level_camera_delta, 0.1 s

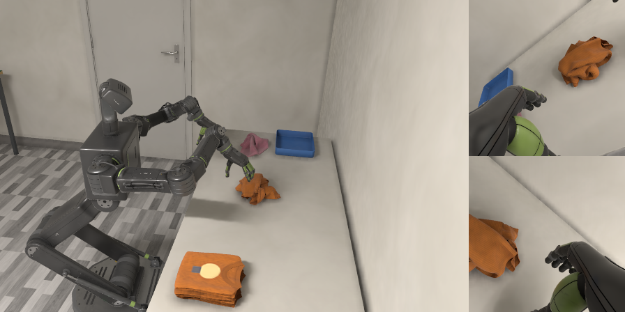R 54 880 1469, 0 100 0, 99 0 -11, 80, tips 15 -1 124, 21 94 125, 4 94 125, -12 93 122, -27 92 108. L -85 875 1757, 0 100 0, -100 0 1, 96, tips 15 12 123, 21 -106 124, 4 -106 125, -13 -107 122, -28 -104 102. Base. Camera 1827, 2 47 88, 100 -4 0

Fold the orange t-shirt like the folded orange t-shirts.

R520511515500503500490t500506500i500495500m500495500r500495500l500497501 L500500500500500500500
